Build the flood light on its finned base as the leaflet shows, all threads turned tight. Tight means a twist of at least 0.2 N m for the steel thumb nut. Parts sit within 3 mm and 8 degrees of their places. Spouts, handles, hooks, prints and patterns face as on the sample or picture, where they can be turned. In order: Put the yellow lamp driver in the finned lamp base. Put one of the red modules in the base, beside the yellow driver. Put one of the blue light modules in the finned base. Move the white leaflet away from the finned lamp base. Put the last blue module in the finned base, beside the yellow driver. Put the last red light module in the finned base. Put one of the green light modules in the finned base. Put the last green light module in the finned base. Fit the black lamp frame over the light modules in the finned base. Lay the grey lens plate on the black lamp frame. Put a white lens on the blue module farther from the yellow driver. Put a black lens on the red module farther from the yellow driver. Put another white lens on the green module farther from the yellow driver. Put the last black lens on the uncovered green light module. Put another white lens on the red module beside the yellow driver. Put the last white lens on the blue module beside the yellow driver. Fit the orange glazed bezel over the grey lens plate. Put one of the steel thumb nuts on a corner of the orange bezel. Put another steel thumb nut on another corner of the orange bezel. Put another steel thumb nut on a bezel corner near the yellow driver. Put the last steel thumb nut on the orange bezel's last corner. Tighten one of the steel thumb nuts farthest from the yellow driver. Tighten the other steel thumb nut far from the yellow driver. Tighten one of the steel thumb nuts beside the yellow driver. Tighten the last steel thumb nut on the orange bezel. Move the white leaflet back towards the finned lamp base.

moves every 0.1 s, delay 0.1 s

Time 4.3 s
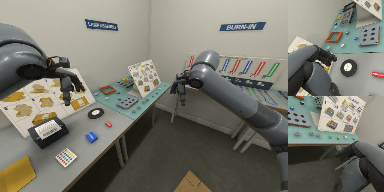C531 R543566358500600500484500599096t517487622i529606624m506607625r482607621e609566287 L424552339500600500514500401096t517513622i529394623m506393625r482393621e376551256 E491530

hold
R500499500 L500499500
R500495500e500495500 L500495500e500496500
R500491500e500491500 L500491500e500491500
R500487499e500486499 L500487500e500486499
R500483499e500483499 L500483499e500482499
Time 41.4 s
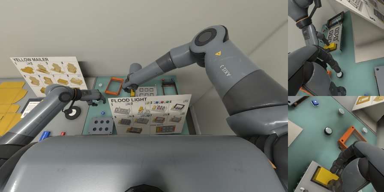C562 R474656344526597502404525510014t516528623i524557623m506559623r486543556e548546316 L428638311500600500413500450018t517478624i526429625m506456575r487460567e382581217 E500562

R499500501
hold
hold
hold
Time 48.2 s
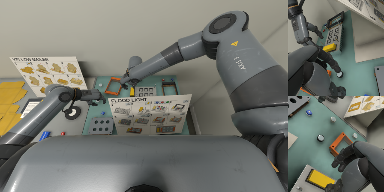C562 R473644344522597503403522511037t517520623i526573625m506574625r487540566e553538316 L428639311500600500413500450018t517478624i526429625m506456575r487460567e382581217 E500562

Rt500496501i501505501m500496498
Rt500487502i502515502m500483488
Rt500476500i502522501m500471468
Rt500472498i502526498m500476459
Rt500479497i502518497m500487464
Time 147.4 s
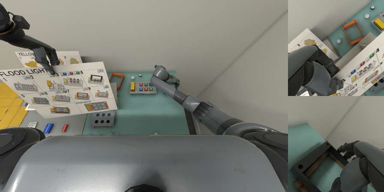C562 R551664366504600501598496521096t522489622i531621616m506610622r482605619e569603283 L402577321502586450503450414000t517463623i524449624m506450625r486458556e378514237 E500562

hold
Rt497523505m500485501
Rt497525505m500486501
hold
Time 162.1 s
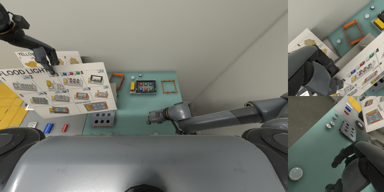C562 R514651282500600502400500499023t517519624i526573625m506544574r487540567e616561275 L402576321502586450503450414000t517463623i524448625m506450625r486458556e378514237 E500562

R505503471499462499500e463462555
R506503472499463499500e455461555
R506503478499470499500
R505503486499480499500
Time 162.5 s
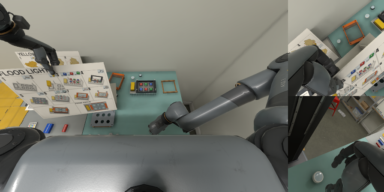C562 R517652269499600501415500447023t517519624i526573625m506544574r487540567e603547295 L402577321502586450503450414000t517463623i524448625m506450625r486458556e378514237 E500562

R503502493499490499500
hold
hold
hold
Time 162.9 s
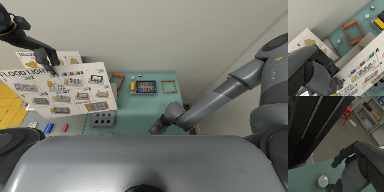C562 R518653266500600500423500436023t517519624i526573625m506544574r487540567e594542303 L402577321502586450503450414000t517463623i524448625m506450625r486458556e378514237 E500562

R500509500500499500500
R500518500
R500520500
R500520499
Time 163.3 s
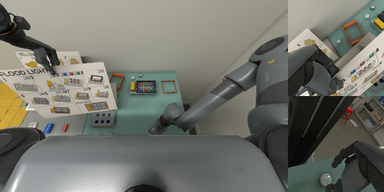C562 R518658266500600500423500436023t517519624i526573625m506544574r487540567e593545304 L402577321502586450503450414000t517463623i524448625m506450625r486458556e378514237 E500562

R501516499
R501511499
R500506500
hold
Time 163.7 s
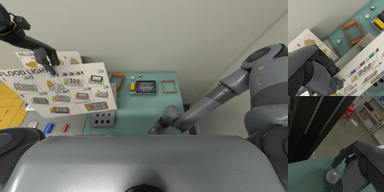C562 R518664266500600500423500436023t517519624i526573625m506544574r487540567e592551304 L402577321502586450503450414000t517463623i524448625m506450625r486458556e378514237 E500562

hold
hold
R501500500t500506500i499496500
R501501501
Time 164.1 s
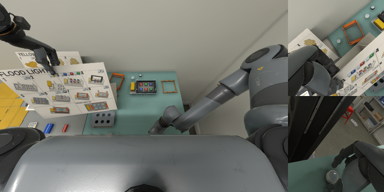C562 R518665266500600500423500436023t517519624i526573625m506544574r487540567e592552304 L402577321502586450503450414000t517463623i524448625m506450625r486458556e378514237 E500562

Rt500506500
Rt500505500i499496500
Rt500504500i499496500
Rt500504500i500496500
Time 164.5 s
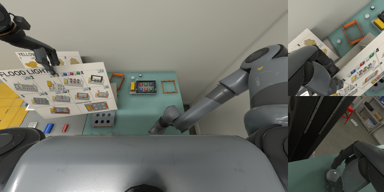C562 R518665266500600500423500436013t517526624i525568625m506544574r487540567e592552304 L402577321502586450503450414000t517463623i524448625m506450625r486458556e378514237 E500562

Rt501500500i500499500
Rt501504499i500496499r500500499
Rt501508498i499492498m500500497r500500497
Rt500510497i499491497
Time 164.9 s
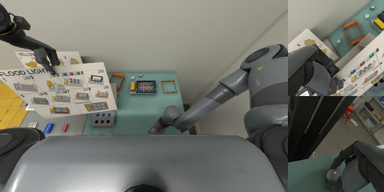C562 R518665266500600500423500436012t517527624i525567625m506544574r487540566e592552304 L402577321502586450503450414000t517463623i524448625m506450625r486458556e378514237 E500562

Ri499491497m500500497r500500497
Rt501511497i499490497m500500497r500500497
Rt503510498m500500497r500500497
Rt503511498m500500497r500500497
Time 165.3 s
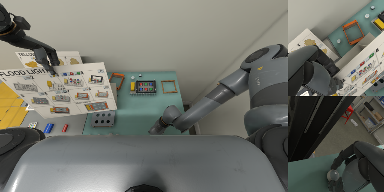C562 R518665266500600500423500436010t515529623i525565624m506544570r487540562e592552304 L402577321502586450503450414000t517463623i524448625m506450625r486458556e378514237 E500562

R500498500i499489497m500500497r500500497
R500491500m500500497
R502482502500503500500m500500497r500501498 L502499500
R508477515500516500500 L512500500
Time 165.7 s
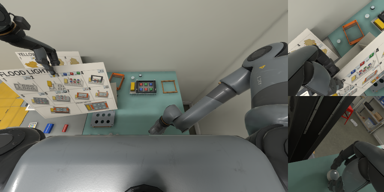C562 R518662267500600500423500436010t515529623i525565624m506544567r487540559e592550304 L403577321502586450503450414000t517463623i524448625m506450625r486458556e378514237 E500562

R514477531500530500500t503511497m500500497r500501498 L525501500500501500500
R519480543499537500500 L539502500
R523485550500539500500 L548502500500501501500
R524487554500538500500m500501500r500501499 L551504501500501500500
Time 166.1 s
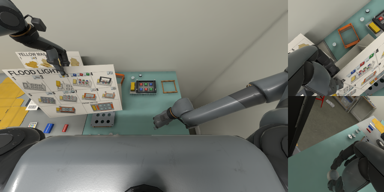C562 R524653282500600499403500476010t516529623i525566624m506544563r487541557e609545290 L415578322502586450502450414000t517463623i524448625m506450625r486458556e377516241 E500562

R525488557500537500500 L550504502500502500500
R524488558501534500500 L549504502
R525488558501531500500 L550504501500501500500
R525487558501527500500 L551504501
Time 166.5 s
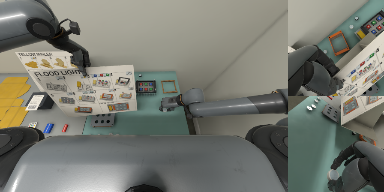C562 R535647306500600499404501529010t516529623i525566624m506545564r486542556e620544272 L437580322500587450501450413000t517463623i524448625m506450625r486458556e375527255 E500562

R525487558501524500500 L551504501500502500500
R524487558501520500500 L551504501e518522547
R523487558501516500500 L551505500e522517545
R523487558501513500500 L550504497500501499500
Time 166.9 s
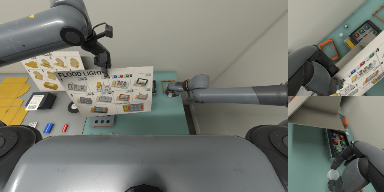C562 R545642332500600499419501559010t516529623i525566624m506545564r486542556e621542271 L460582322499587450499450413000t517463623i524448625m506450625r486458556e380538276 E500562

R523487555500510500500 L550505494500502499500
R518489543500506500500e488486520 L549506489500502500500
R512492530501503500500e490487515 L547506484
R507496515 L545506479500501500500
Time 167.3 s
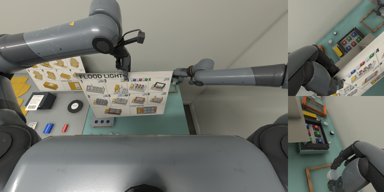C562 R554637353499600499428500569010t516529623i525566624m506545564r486542556e616537279 L482584318498587450497450413000t517463623i524448625m506450625r486458556e392544294 E500562

L544506475500502499500
L541507471
Rt504511497r500501500 L539508469500501500500
L539508468500501500500
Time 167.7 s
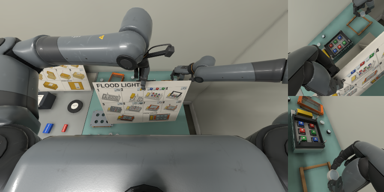C562 R555636355500600500428500569010t516529623i525566624m506545564r486542556e614535281 L500587307497587450495450413000t517463623i524448625m506450625r486458556e407547305 E500562

L539508469500501499500e538490516
L538508469500502499500e539483514
L537510468
L536515469499501500500
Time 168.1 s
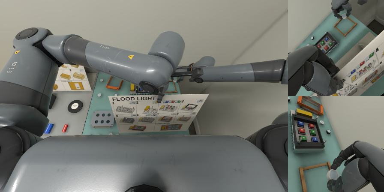C562 R555636355500600500428500569010t517529623i525566625m506545564r486543556e614535281 L517592293496587451493450413000t517463623i524448625m506450625r486458556e425544313 E500562

L533518473
L521519482500501499500
L509517492500501499500
L502510498
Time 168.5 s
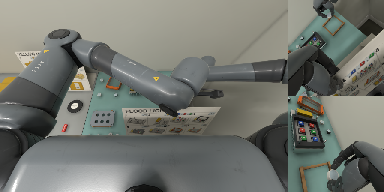C562 R555636355500600500428500569010t517529623i525566625m506545564r486543556e614535281 L529599283495587450492450414000t517463623i524448625m506450625r486458556e441547315 E500562

hold
hold
hold
L500505499
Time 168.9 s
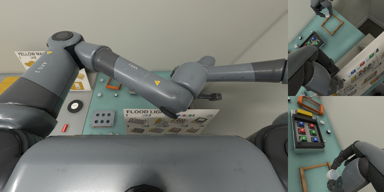C562 R555636355500600500428500569010t517529623i525566625m506545564r486543556e615535281 L530601283495587450491450414000t517463623i524448625m506450625r486458556e442548315 E500562

L499510500
L498510505
L498508511
L499508514
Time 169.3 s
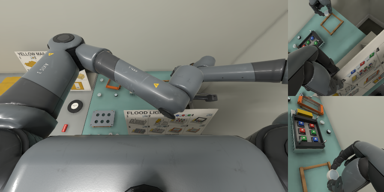C562 R555636355500600500428500569010t517529623i525566625m506545564r486543556e614535281 L529605284495587450491450414000t517463623i524448625m506450625r486458556e442550315 E500562

L500508514500500501500
L500507512
L500506509
L500504505
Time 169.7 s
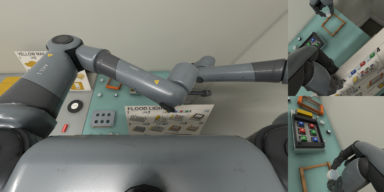C562 R555636355500600500428500569010t517529623i525566625m506545564r486543556e614535281 L529608290495587450492450414000t517463623i524448624m506450625r486458556e440551315 E500562

hold
hold
hold
L499501498t502487496i500506498m500506497
Lt501500500i500501500m500501500
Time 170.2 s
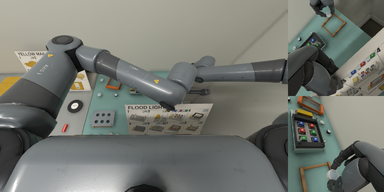C562 R555636355500600500428500569010t517529623i525566625m506545564r486543556e615535281 L529609291495587450492450414000t517463623i524448624m506450625r486458556e440551315 E500562

Lt500501500i500499500m500499500
Lt500501500i500498500m500498500
Lt500501500i500497500m500498500
Lt500502500i500497500m500497500
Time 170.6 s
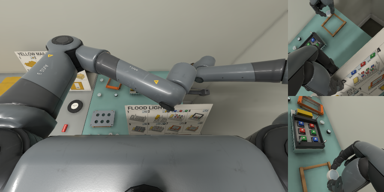C562 R555636355500600500428500569010t517529623i525566625m506545564r486543556e615535281 L529609291495587450492450414001t517465623i524447625m506448625r486458556e439551315 E500562

L500497502t500509499i501490500m500488499r500501504
L500491505t500514500i501486500m500485499r500502506
Rt502511498 L501484509t500517500i501486499m500481499r500502508
L502477512t499511500i501487500m500486500
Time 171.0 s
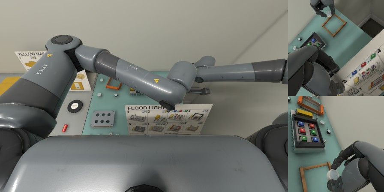C562 R555636355500600500428500569010t517529623i525566625m506545564r486543556e614535281 L529608292495587450492450414017t517472623i525438625m506438624r487459559e439550315 E500562

L501473511t499504500r500500504
L501471509r500500503
L500474505
L500480501
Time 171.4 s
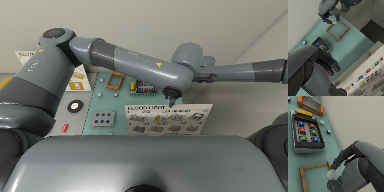C562 R555636355500600500428500569010t516529624i525566625m506545564r486543556e614535281 L529597296495587450492450414040t516482623i526426625m506425624r487460566e439546315 E500562

L500490500
L500497500
hold
hold
hold
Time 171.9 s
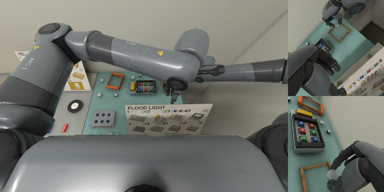C562 R555636355500600500428500569010t516529624i525566625m506545564r486543556e614535281 L529591297495587450492450414040t516482623i526425625m506425624r487460567e439543315 E500562

Li500499500
Lt500503501i500495501m500504498
Lt500513502i501485502m500519487
Lt500522500i502476500m500527472
Lt500526498i502477498m500526457
Lt501520497i502484497m500514468
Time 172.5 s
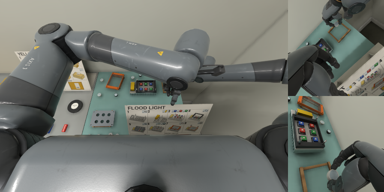C562 R555636355500600500428500569010t516529624i525566624m506545564r486543556e614535281 L529591297495587450492450414050t516493625i527411627m506442611r487460567e439543315 E500562

hold
Lm500502494
Lm500500495
L498500501t500498500i500507501e498496500
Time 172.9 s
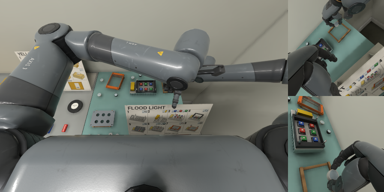C562 R555636355500600500428500569010t516529624i525566625m506545564r486543556e614535281 L529591297495587450492450414070t517512622i529395624m506457579r487460567e439543315 E500562

L488502506t500493501i499513501
L476505513t500489502i499515501
L463509521501499500500t500486501i499513500
L454512526t500486500i499512500
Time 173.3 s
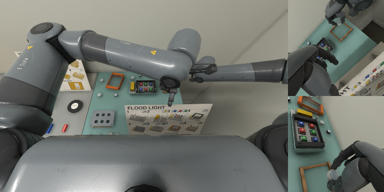C562 R555636355500600500428500569010t516529624i525566625m506545564r486543556e614535281 L524592300495587450492450414058t517506623i528407625m506456575r487460567e433543315 E500562

L450513527502499500500t500489500i499512500
L450513527503498500500t500489500i499512500
L451516525503498501500t500487500i499512500
L451519522504498501500t499489500i499505500
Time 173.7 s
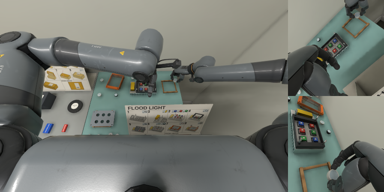C562 R555636355500600500428500569010t516529624i525566625m506545564r486543556e615535281 L504598312496588453493453412036t517491624i526422625m506456575r487460567e411545307 E500562

L452524519504498501500t499492500i499505500e460501471
L452528516505497501500t500504500i500502500e463500469
L453532511505497501500t500497499i499509498m500500498r500500499
L455535507506497501500t500499500i500501500m500500499r500499500
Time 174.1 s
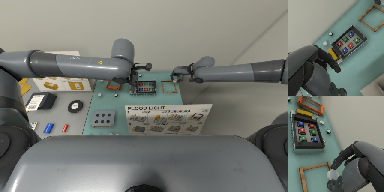C562 R555637355500600500428500569010t516529624i525566624m506545564r486543556e614535281 L482609321497591459497459409022t517481624i526430625m506456575r487460567e394547295 E500562

L457537505507496501500t500495500r500500501
L457538503507496501500t500499500i500498501m500500501r500500501
L457538499508496501500t501490499i500509498m500500499r500500498
L457538493508495501500t500498500i500499500m500500501r500500499
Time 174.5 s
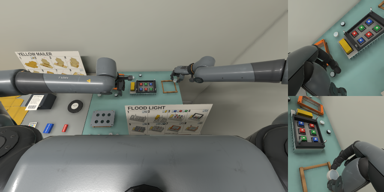C562 R555636355500600500428500569010t516529624i525566625m506545564r486543556e614535281 L463625323497594467503467406019t517479624i525431625m506456574r487460567e382549280 E500562

L458536485509495501500t500499500
L459533477509495500500m500500501r500500501
L461528468510494500500
L463525462511493500500
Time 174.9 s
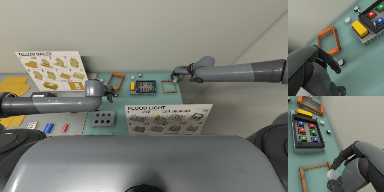C562 R555636355500600500428500569010t516529624i525566625m506545564r486543556e615535281 L444641318499598479510479403017t517477623i526431625m506456575r487460566e374550264 E500562

L466522458511494500500
L469520458511494500500
L476515466509495500500
L483510477506497499500
